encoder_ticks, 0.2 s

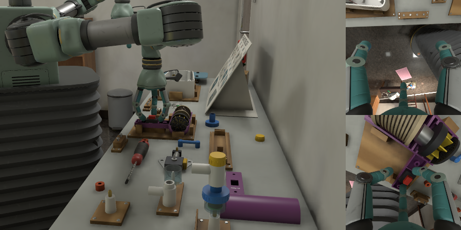R joints 101 36 -105 129 -117 94 0, 373 -139 58, 0 -1 -100, -44 -90 1, 48, tips 0 -34 147, 28 16 147, -26 15 147. L joints 112 52 -82 120 -114 132 -67, 382 244 244, 0 0 -100, 0 -100 0, 142, tips 0 82 147, 71 -41 147, -71 -41 147. Torso joints 277. Base. Camera 47 -1136 396, 35 88 -31, 93 -37 1
3195,2460,855,3518,720,3120,2043,48,0,-34,147,28,16,147,-26,15,147,3322,2641,1118,3408,755,3555,1287,142,0,82,147,71,-41,147,-71,-41,147,277,0,0,2048

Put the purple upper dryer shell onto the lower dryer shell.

3240,2467,880,3516,770,3148,2016,58,0,-37,147,32,19,147,-32,19,147,3323,2641,1118,3409,755,3555,1287,142,0,82,147,71,-41,147,-71,-41,147,277,0,0,2048
